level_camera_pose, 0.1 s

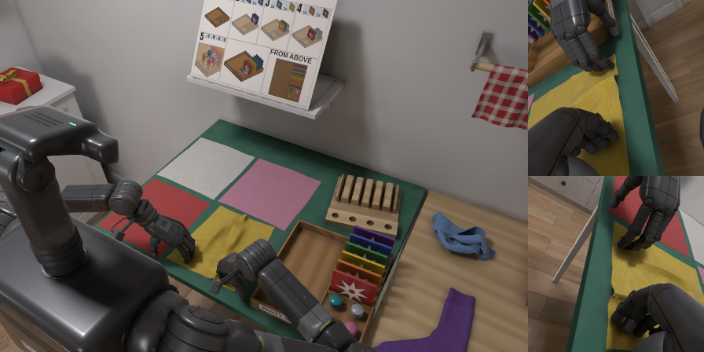R -105 938 605, 5 100 -7, -63 8 77, 59, tips 15 10 125, 21 85 125, 4 81 125, -13 85 122, -27 87 109. L -288 937 713, -8 100 2, -98 -8 19, 80, tips 15 1 125, 21 -95 125, 4 -94 125, -13 -94 121, -28 -96 107. Base. Camera 956, -2 67 74, 100 3 0
R474735401505600493437508577059t500500500i500500500m500500500r500500500l500500500 L428734428492600502402492519080t500500500i500500500m500500500r500500500l500500500 B500500500

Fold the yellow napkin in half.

R474735401506600493437509577060i499500500m500503500 L427735429491600502402491519078m500503500l500500501
